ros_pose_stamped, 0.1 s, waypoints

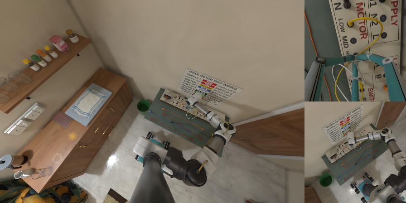R 630 -144 841, 6 0 -100, 77 -64 4, 5, tips 0 -7 199, 8 5 200, -9 5 199. Base. Camera 32 21 1992, 37 20 -91, 46 -89 0
pose: {position: {x: 0.6300, y: -0.1440, z: 0.8406}, orientation: {x: 0.904, y: 0.427, z: 0.026, w: 0.011}}
gripper: {position: 0.0053}
thumb: {thumb_x: 0.0000, thumb_y: -0.0074, thumb_z: 0.1986}
index: {index_x: 0.0081, index_y: 0.0050, index_z: 0.1995}
middle: {middle_x: -0.0089, middle_y: 0.0051, middle_z: 0.1993}
base: {forward: 0.0000, left: 0.0000, turn_left: 0.000}

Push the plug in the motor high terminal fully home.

pose: {position: {x: 0.6251, y: -0.1432, z: 0.8360}, orientation: {x: 0.904, y: 0.427, z: 0.026, w: 0.011}}
gripper: {position: 0.0193}
thumb: {thumb_x: 0.0000, thumb_y: 0.0102, thumb_z: 0.1915}
index: {index_x: -0.0169, index_y: -0.0095, index_z: 0.1869}
middle: {middle_x: 0.0160, middle_y: -0.0092, middle_z: 0.1875}
base: {forward: 0.0000, left: -0.0005, turn_left: 0.000}
